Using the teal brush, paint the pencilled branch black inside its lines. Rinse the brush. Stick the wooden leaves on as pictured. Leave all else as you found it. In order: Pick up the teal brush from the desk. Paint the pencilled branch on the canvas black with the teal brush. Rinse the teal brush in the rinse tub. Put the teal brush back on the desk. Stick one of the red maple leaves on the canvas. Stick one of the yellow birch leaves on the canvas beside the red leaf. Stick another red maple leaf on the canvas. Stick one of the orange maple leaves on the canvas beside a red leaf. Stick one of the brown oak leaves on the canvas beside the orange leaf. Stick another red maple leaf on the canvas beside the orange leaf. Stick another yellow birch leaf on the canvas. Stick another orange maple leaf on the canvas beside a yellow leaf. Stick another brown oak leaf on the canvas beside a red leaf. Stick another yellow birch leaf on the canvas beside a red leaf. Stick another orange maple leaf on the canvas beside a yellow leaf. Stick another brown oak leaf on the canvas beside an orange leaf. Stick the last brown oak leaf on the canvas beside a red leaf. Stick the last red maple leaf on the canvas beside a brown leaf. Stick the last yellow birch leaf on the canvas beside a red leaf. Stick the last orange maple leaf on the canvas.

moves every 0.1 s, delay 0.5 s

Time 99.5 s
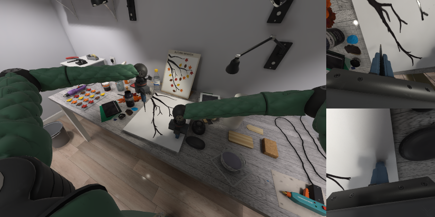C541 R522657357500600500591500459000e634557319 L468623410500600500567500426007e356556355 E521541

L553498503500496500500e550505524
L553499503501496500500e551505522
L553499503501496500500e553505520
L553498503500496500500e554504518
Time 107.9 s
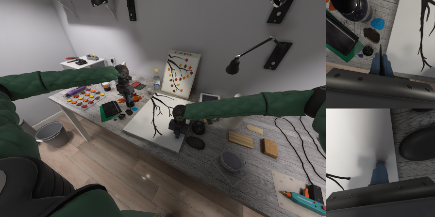C541 R522657357500600500591500459000e635557320 L435626411500600500589501455007e338557335 E521541

hold
hold
L501505499
L501512499
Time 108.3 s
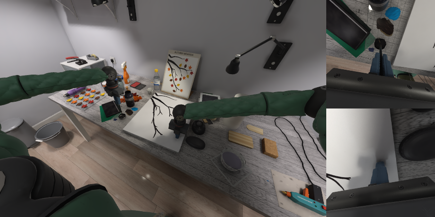C541 R522656357500600500591500459000e635557320 L422626407500600500589500455007e329556322 E521541

L500514499
L500512499
L501507499
L501499499
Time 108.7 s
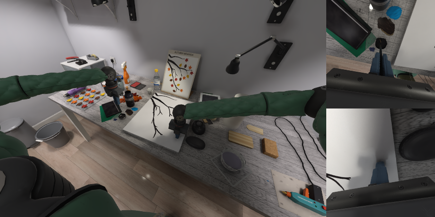C541 R522656357500600500591500459000e635557320 L420626407500600500589500455007e328556321 E521541

L501486499
L504476500
L519475504
L536480510
